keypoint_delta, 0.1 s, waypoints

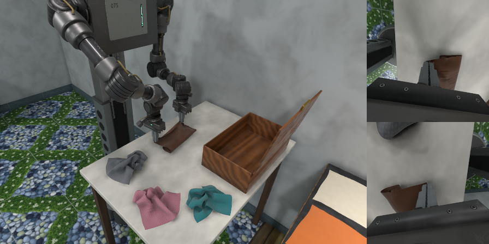R -119 798 983, 2 100 -2, -80 3 61, 2. L 18 777 1139, 0 100 0, 69 0 -72, 1. Base. Camera 822, 2 57 82, 100 -4 0

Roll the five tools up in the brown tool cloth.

R497502503496500503503499497 L497520510499500506501500496 B500500500
